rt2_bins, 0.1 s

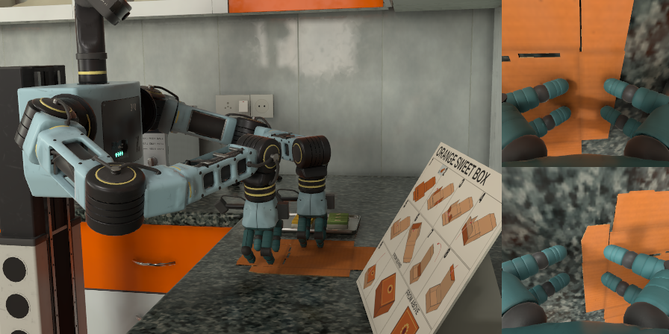R 449 -110 889, 0 17 -98, 0 98 17, 36, tips 19 -26 111, 19 26 111, -19 26 111, -19 -26 111. L 515 103 857, 0 8 -100, -4 100 8, 35, tips 19 26 110, 19 -25 109, -19 -25 109, -19 26 111. Base. Camera 723 -1338 1283, -23 96 -16, 97 23 -2

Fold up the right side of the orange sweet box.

0 128 128 128 128 128 128 171 128 128 128 128 128 128 128 128 128 128 128 128 125 127 128 128 128 127 164 128 128 128 128 127 128 128 127 128 128 128 128 128 128 128
